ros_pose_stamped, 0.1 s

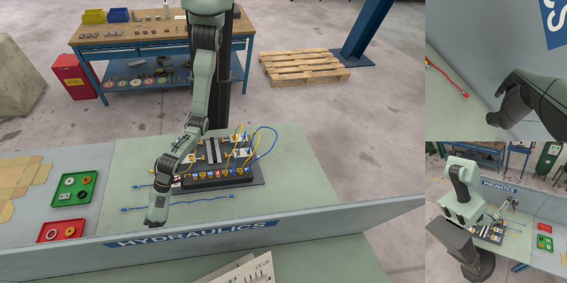R 729 -184 190, 7 -44 -89, 99 12 1, 27, tips 19 24 149, 19 88 150, 8 53 89, -13 48 79. Base. Camera 973 75 1033, -62 -4 -79, -5 100 -1
pose: {position: {x: 0.7289, y: -0.1835, z: 0.1903}, orientation: {x: 0.645, y: 0.728, z: -0.148, w: 0.177}}
gripper: {position: 0.0270}
thumb: {thumb_x: 0.0191, thumb_y: 0.0244, thumb_z: 0.1488}
index: {index_x: 0.0193, index_y: 0.0882, index_z: 0.1498}
middle: {middle_x: 0.0083, middle_y: 0.0527, middle_z: 0.0891}
ring: {ring_x: -0.0135, ring_y: 0.0481, ring_z: 0.0793}
base: {forward: 0.0000, left: 0.0000, turn_left: 0.000}

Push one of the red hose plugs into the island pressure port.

pose: {position: {x: 0.7474, y: -0.1806, z: 0.1434}, orientation: {x: 0.614, y: 0.715, z: -0.205, w: 0.266}}
gripper: {position: 0.0272}
index: {index_x: 0.0194, index_y: 0.0886, index_z: 0.1496}
middle: {middle_x: 0.0082, middle_y: 0.0529, middle_z: 0.0890}
ring: {ring_x: -0.0135, ring_y: 0.0481, ring_z: 0.0794}
